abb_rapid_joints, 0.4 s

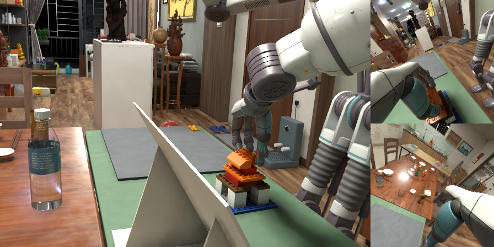R joints 74 47 -46 119 54 -101 53, 640 -187 513, 0 0 -100, 100 0 0, 119, tips 21 -14 152, 30 130 154, 6 130 155. L joints 87 71 -116 104 130 -42 -76, 460 311 125, -15 -10 -98, -15 99 -8, 53, tips 22 -21 153, 34 -91 154, 9 -98 155. Torso joints 566. Camera 779 1088 398, -19 -95 -25, -98 18 5
T_ROB_R: MoveAbsJ [74.3,46.6,-46.5,119.0,54.1,-101.1,53.2], vmax, fine, tool0;
T_ROB_R: g_MoveTo 119.0;
T_ROB_R: Set_thumb [21.3,-13.6,151.9];
T_ROB_R: Set_index [30.0,129.6,153.6];
T_ROB_R: Set_middle [5.7,130.3,154.5];
T_ROB_L: MoveAbsJ [87.2,70.6,-115.7,104.4,129.9,-42.4,-76.3], vmax, fine, tool0;
T_ROB_L: g_MoveTo 53.0;
T_ROB_L: Set_thumb [21.7,-21.1,153.3];
T_ROB_L: Set_index [33.7,-90.6,154.2];
T_ROB_L: Set_middle [9.4,-98.3,155.1];
Set_torso [565.9];

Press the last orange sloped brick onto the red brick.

T_ROB_L: MoveAbsJ [87.0,70.5,-115.6,104.1,130.0,-42.2,-76.2], vmax, fine, tool0;
T_ROB_L: g_MoveTo 38.3;
T_ROB_L: Set_thumb [21.4,-46.2,148.2];
T_ROB_L: Set_index [32.4,-82.8,152.7];
T_ROB_L: Set_middle [9.2,-79.2,150.2];
